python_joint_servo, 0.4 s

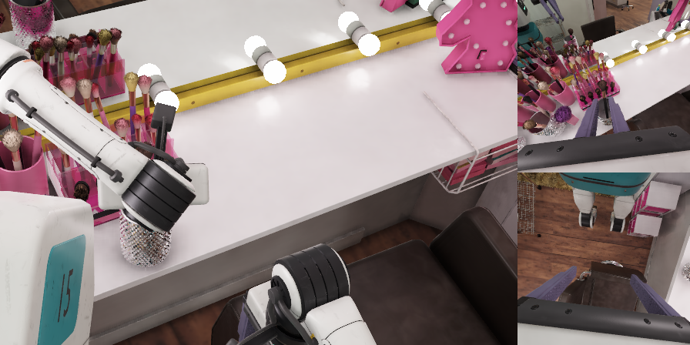R joints 110 5 -82 90 -70 99 -92, 370 48 157, 0 0 -100, 0 100 0, 128. L joints -16 133 44 133 99 -106 -50, 347 381 217, 24 66 -71, 94 -34 1, 24. Torso joints 264. Camera 72 -233 1024, 40 52 -76, 87 -48 12
right.servo_j([1.919, 0.083, -1.435, 1.568, -1.220, 1.726, -1.605])
right.gripper.move(0.128)
left.servo_j([-0.288, 2.313, 0.762, 2.325, 1.734, -1.843, -0.874])
left.gripper.move(0.024)
torso.move(0.264)

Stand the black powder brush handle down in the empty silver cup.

right.servo_j([1.918, 0.083, -1.436, 1.569, -1.221, 1.726, -1.604])
left.servo_j([-0.246, 2.314, 0.748, 2.285, 1.771, -1.836, -0.930])
